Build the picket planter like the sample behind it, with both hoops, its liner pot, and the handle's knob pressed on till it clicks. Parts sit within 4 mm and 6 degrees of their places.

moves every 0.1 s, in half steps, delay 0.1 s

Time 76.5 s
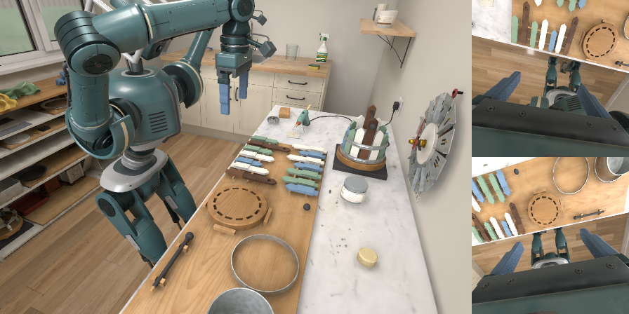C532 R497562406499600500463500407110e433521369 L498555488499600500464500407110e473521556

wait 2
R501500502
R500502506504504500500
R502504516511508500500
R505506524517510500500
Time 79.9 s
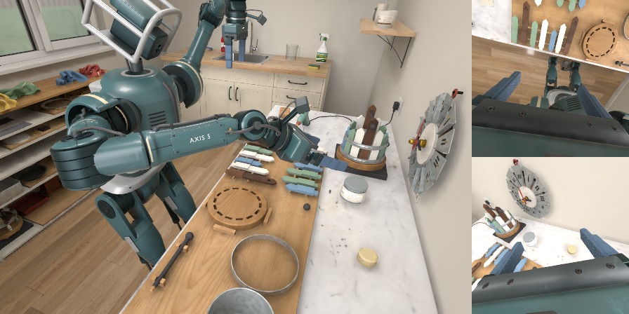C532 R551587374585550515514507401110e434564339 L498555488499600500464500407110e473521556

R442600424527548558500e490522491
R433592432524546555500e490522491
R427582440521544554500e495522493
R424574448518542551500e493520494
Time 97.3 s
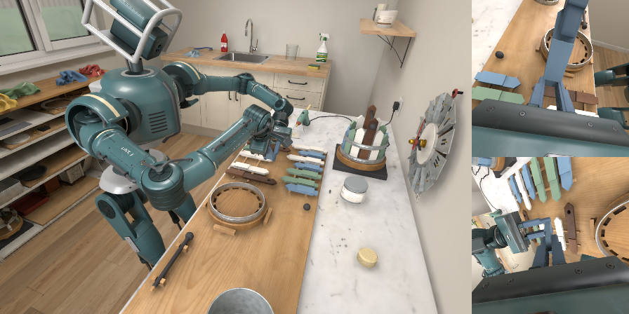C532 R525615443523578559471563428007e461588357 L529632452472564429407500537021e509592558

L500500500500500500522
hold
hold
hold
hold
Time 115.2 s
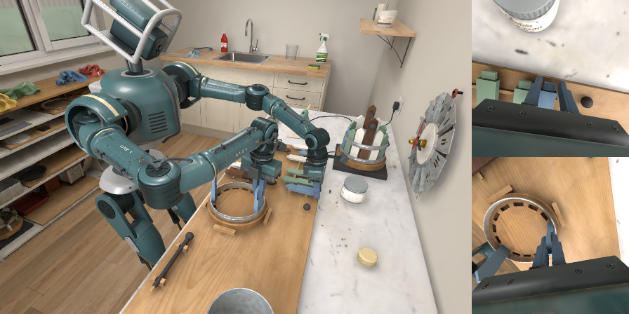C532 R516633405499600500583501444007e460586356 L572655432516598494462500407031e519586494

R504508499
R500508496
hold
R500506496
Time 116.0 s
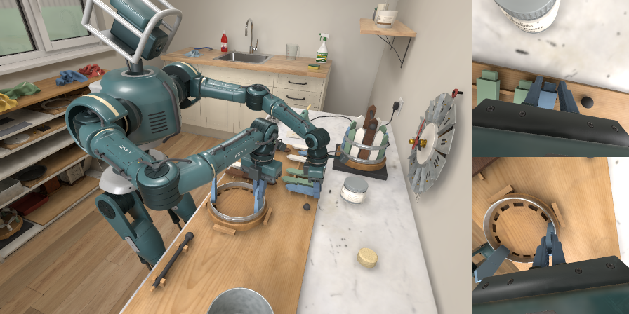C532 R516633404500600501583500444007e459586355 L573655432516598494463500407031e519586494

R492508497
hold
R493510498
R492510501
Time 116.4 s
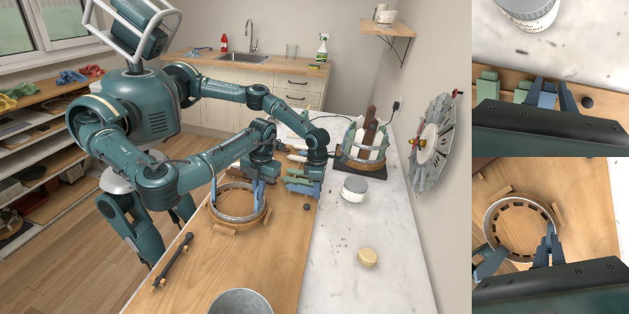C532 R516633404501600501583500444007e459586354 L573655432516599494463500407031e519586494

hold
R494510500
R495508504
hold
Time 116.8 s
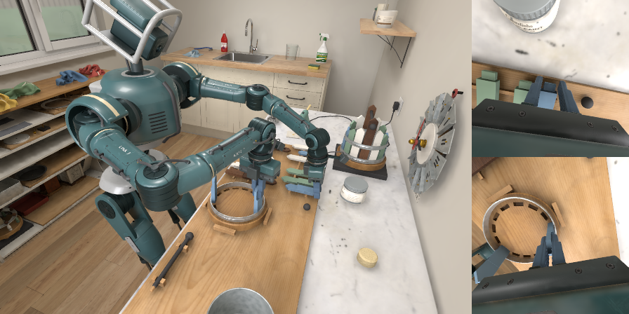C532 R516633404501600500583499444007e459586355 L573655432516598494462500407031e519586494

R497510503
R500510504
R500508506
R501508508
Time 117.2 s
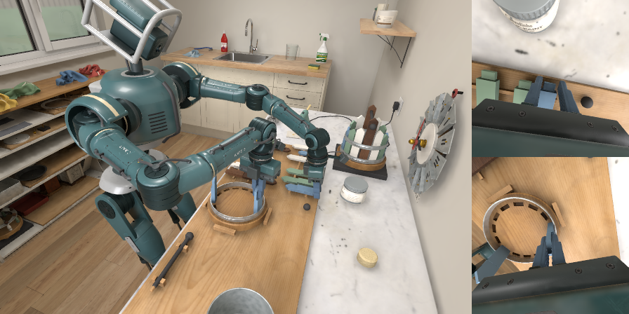C532 R516633405500600499583499444007e460586356 L572655432516598494462500407031e519586494

R503508507
R504508505
R506508504
hold
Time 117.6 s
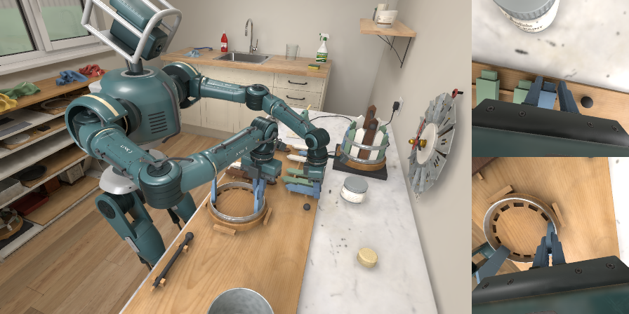C532 R516633405499600499583500444007e460586356 L572655432516598494462500407031e519586494

R505508502
R506508500
R506506498
R506506498
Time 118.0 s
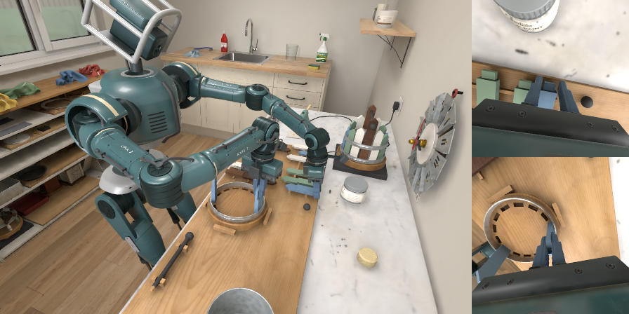C532 R517633405498600499583501444007e461586357 L572655432516598494462500407031e519586494

R507508495
R504508494
R503506492
R502508493
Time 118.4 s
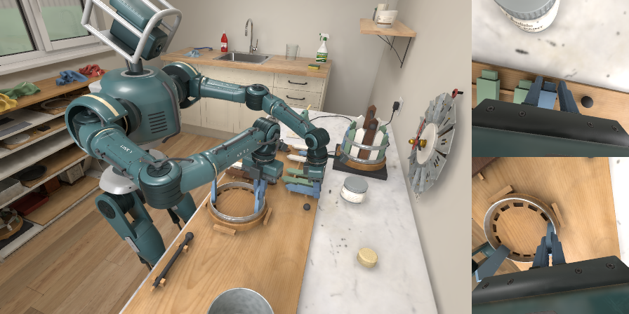C532 R517633404498600501583502444007e460586356 L572655432516598494463500407031e519586494

R501508491
R499508492
R496508491
R496508489
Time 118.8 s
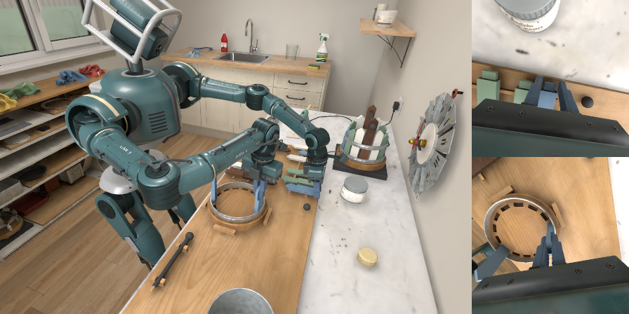C532 R517633404499600501583502444007e459586355 L572655432516598494463500407031e519586494

R496508489
R495508491
R493510492
hold
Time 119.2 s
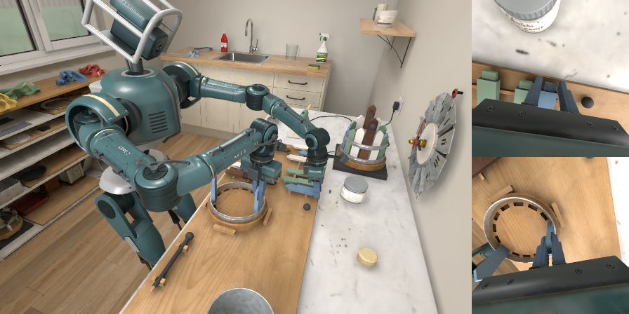C532 R516633404501600502583501444007e458586354 L573655432516598494463500407031e519586494

R492510495
R490510495
R490510497
hold
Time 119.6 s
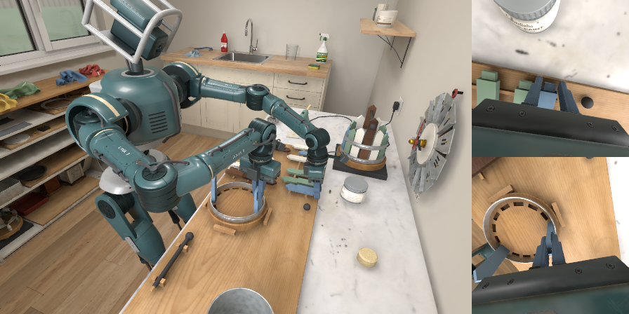C532 R516633404502600501583499444007e458586354 L573655432516599494463500407031e519586494

R491510499
R492510501
R493510503
R493510505
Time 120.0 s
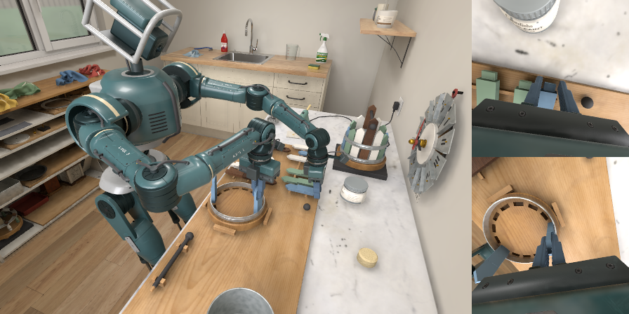C532 R516633404502600500583499444007e459586355 L573655432516599494462500407031e519586494

hold
R496510506
R498508505
R498508507
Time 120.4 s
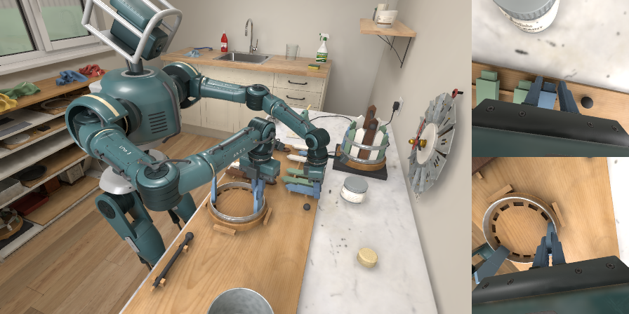C532 R516633405501600499583499444007e459586355 L572655432516598494462500407031e519586494

R501510508
R501508508
R504508509
R505508509
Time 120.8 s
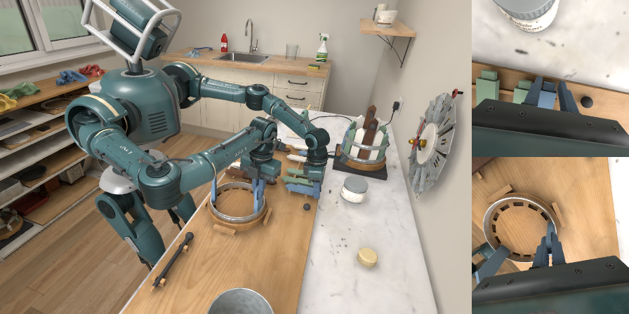C532 R516633405500600498582499443007e460586356 L572655432516598494462500407031e519586494

R505508507
R504508505
R505508502
R507508502
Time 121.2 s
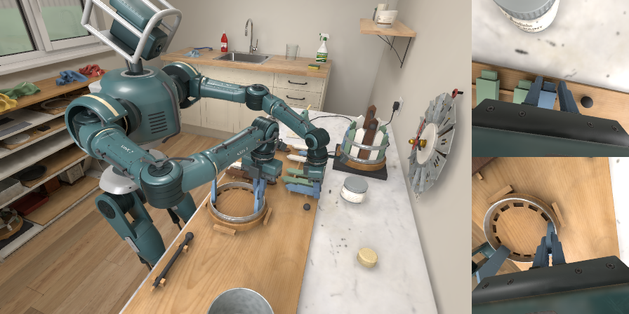C532 R517633405498600498583501444007e461586357 L572655432516598494462500407031e519586494

hold
R506506500
R505506496
R505508496
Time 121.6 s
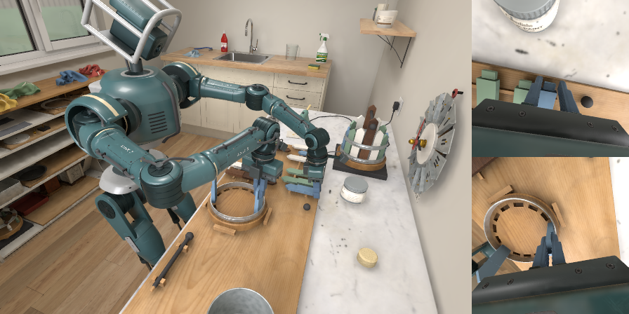C532 R517633405498600499583502444007e461586357 L572655432516598494462500407031e519586494

R505508496
R502508495
R500508494
hold
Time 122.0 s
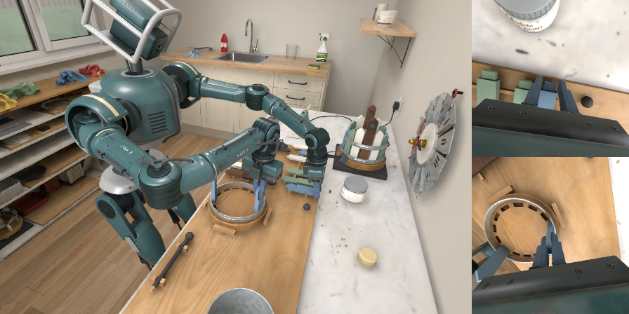C532 R517633404498600501583502444007e460586356 L572655432516598494463500407031e519586494

R498508494
R496508495
hold
R496508495
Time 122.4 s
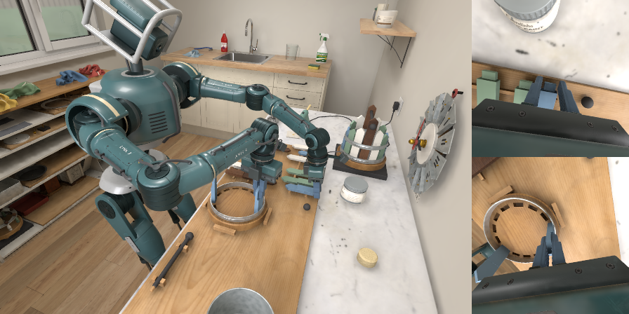C532 R516633404500600501583501444007e459587355 L573655432516598494463500407031e519586494

R497508497
R497508499499502503500
R497510499499504503500
hold
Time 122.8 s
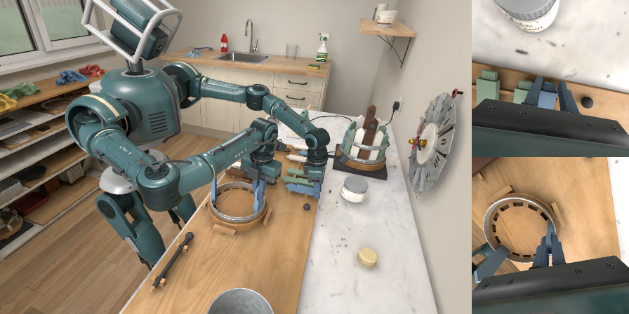C532 R516633404500600500582500443007e459587355 L572655432516598494462500407031e519586494

R496508500499496503500
R497508499499492503500
R497510499501496502500
R498510501501504502500
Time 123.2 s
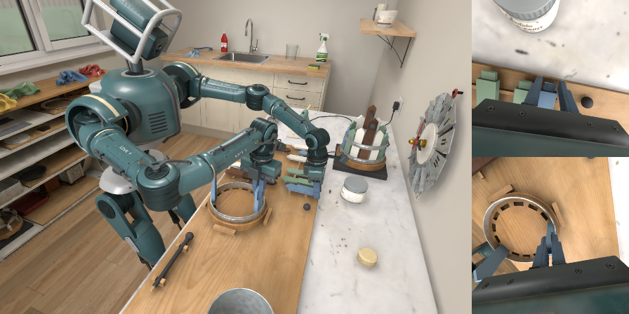C532 R516633404500600501583500445007e459587355 L572655432516598494462500407031e519586494

R498508501498508501500
hold
R499508498501498502500
R500508500501492502500
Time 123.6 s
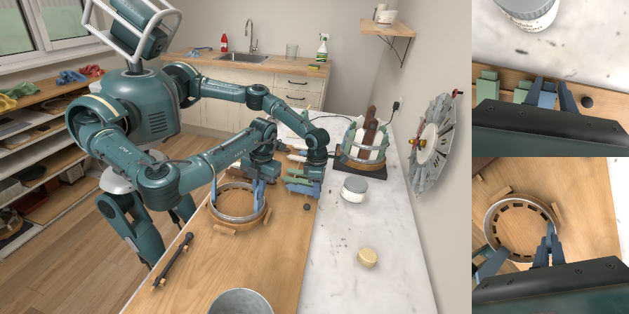C532 R516633404500600500582500443007e459587355 L572655432516598494462500407031e519586494

hold
R497510499500500500500
R499508498501506502500
R498508501499506503500
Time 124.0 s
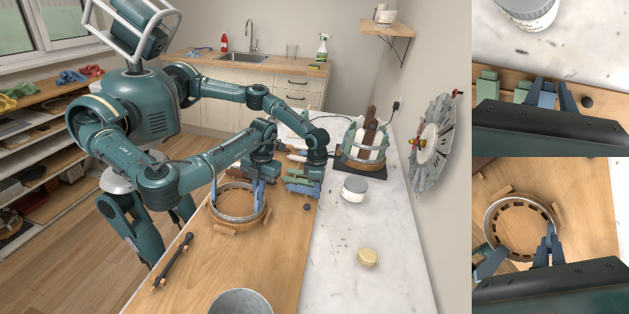C532 R516633404500600500582500443007e459587355 L572655432516598494462500407031e519586494

R498508501499500503500
R496508500500494500500
R496508500501494502500
R496508501501498502500
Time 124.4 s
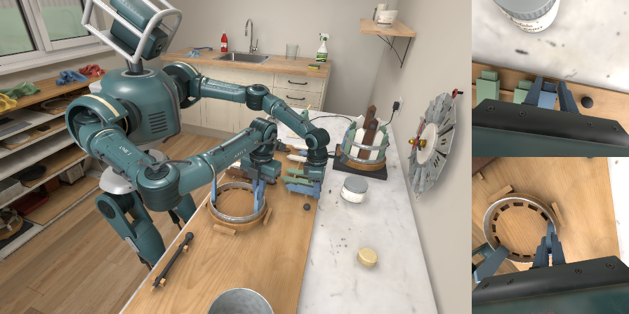C532 R516633404501600500583500444007e459587355 L572655432516598494462500407031e519586494

R499510503499504503500
R499508503501506502500
hold
R498508501501496502500
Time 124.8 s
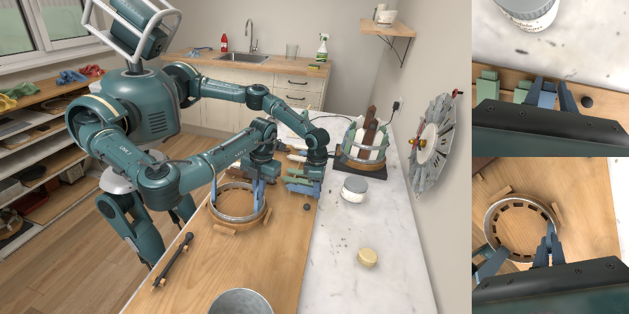C532 R516633404500600500582500442007e459587355 L572655432516598494462500407031e519586494

R501508502501492502500
R501508504501496502500
R501508502501504502500
R500508500500506500500
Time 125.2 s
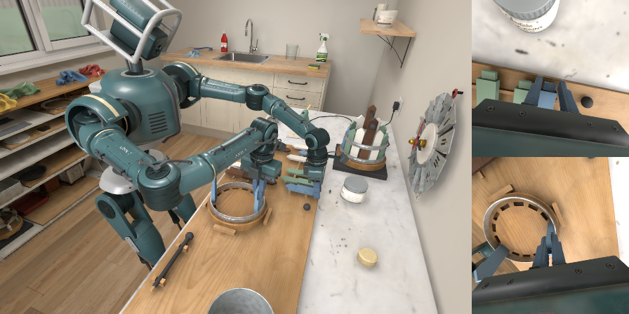C532 R516633405499600500583500444007e460587356 L572655432516598494462500407031e519586494

R502508499
R502508499500498500500
R501508497500494500500
R499508496
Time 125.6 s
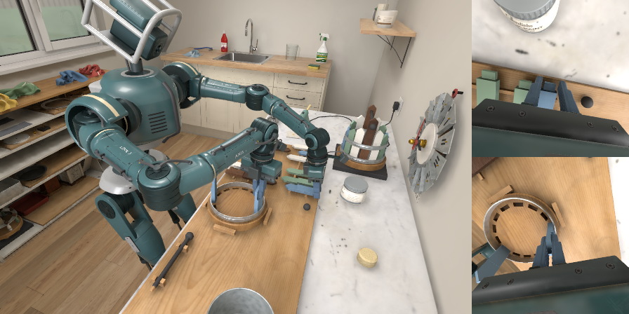C532 R516633404499600500583501444007e460587356 L572655432516598494463500407031e519586494

R499508496500502500500
R497508499500506500500
hold
R496508500499500503500
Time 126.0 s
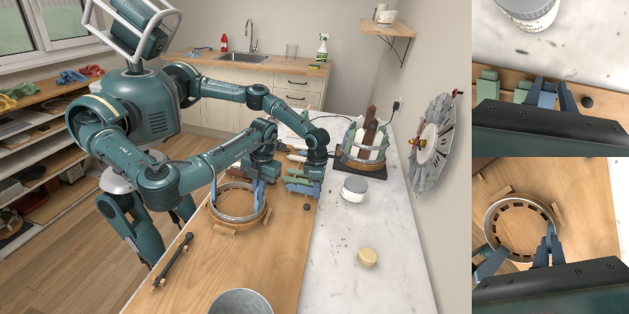C532 R516633404500600500582500443007e459587355 L572655432516598494463500407031e519586494

R496508500499494503500
R494508500
R496508501501500502500
R497508503501506504500
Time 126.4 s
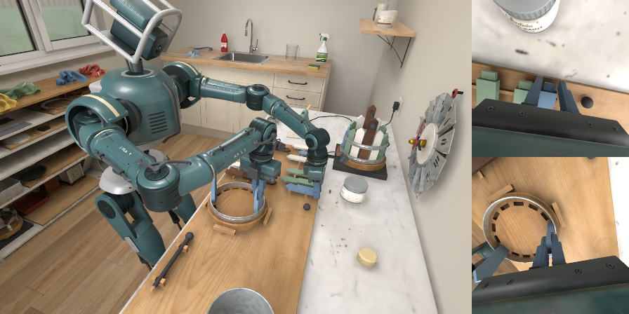C532 R516633404501600500583499445007e459587355 L572655432516598494462500407031e519586494

R497510503501506504500
R499508503501500502500
R500508504501494502500
R502508506
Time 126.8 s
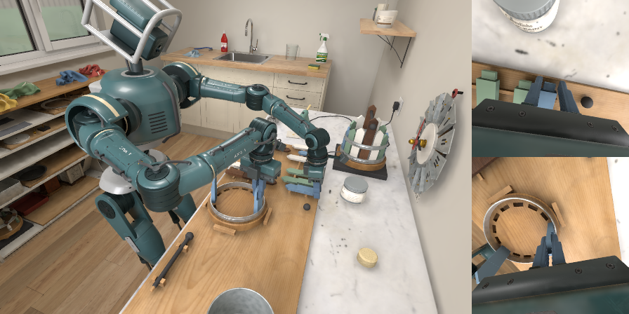C532 R516633405500600500583500444007e459587355 L572655432516598494462500407031e519586494

R501508504
R503508503503504501500
R503508503503506501500
R503508501
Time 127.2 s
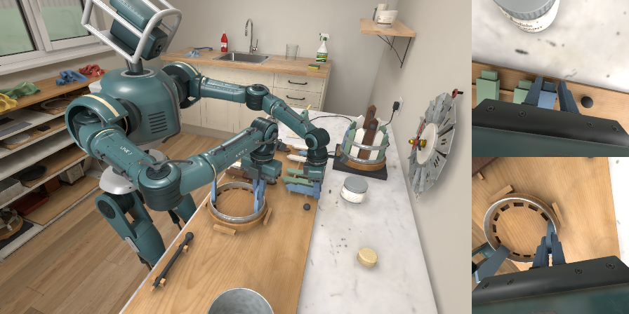C532 R516633405499600500582501443007e460587356 L572655432516598494462500407031e519586494

R502508499500496500500
R504508499502492499500
R503508497500496500500
R500508496500504500500
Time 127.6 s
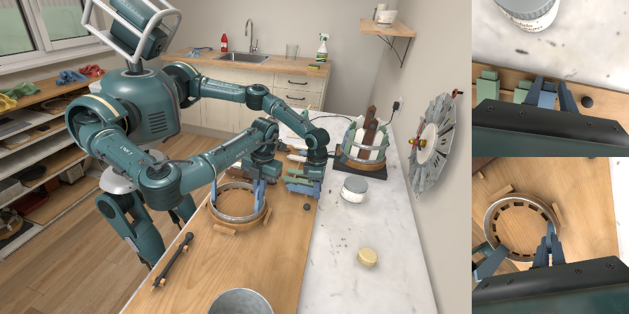C532 R517633404499600500584501445007e460587356 L572655432516598494462500407031e519586494

R500508496499508498500
R500508494
R498508494498498501500
R497508493498494501500
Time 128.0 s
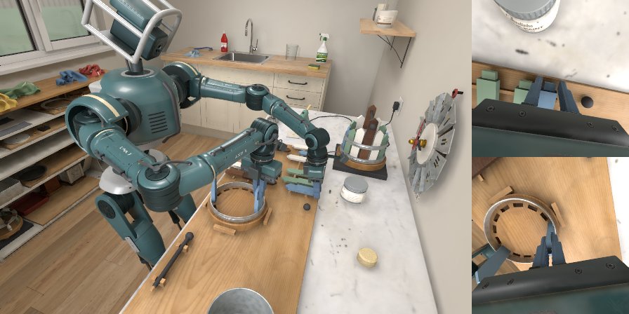C532 R516633404500600501582501443007e459587355 L572655432516598494463500407031e519586494

hold
R496508495498502501500
R493508494498506501500
R494508496
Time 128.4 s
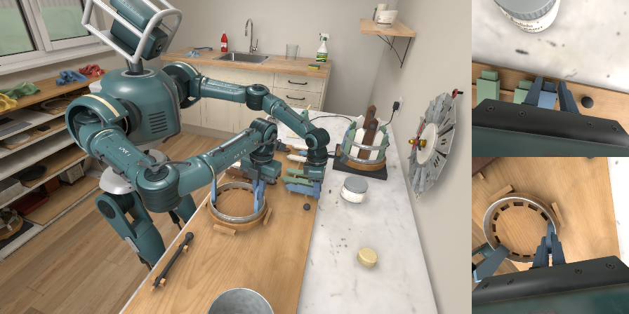C532 R516633404501600501582500443007e459587355 L573655432516599494463500407031e519586494

R495508498499500503500
R495510498498496505500
R493510498
R494508500499498503500
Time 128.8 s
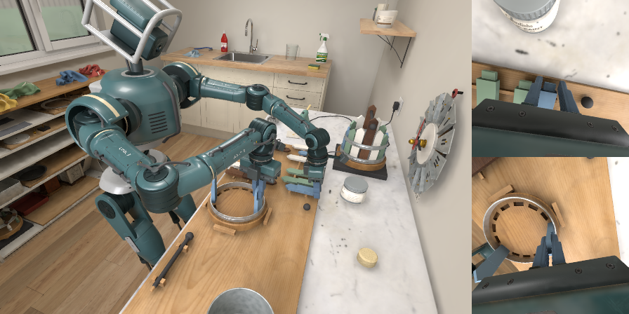C532 R516633404501600501583500445007e459587355 L573655432516598494463500407031e519586494

R494508502499502503500
R494510502500506504500
R496508501
R497508503
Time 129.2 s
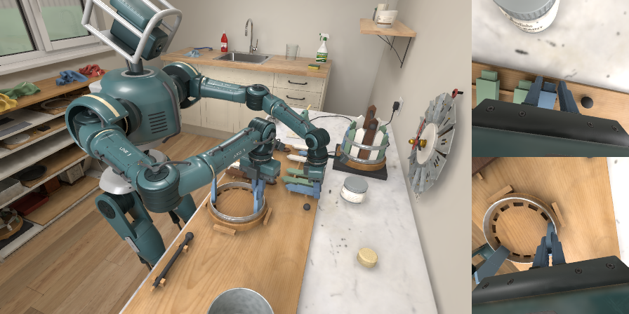C532 R516633405501600500582499443007e459587355 L573655432516599494462500407031e519586494

R499508503501496504500
R500508504501494504500
R500508506
R502508506501504502500
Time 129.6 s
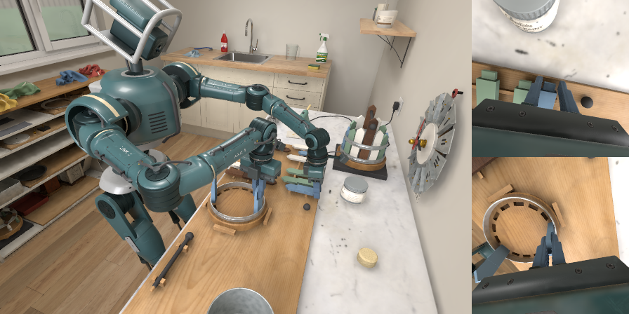C532 R516633405500600499583500445007e460587356 L572655432516598494462500407031e519586494

hold
hold
hold
R501508504504500500500
R501508502507498502500
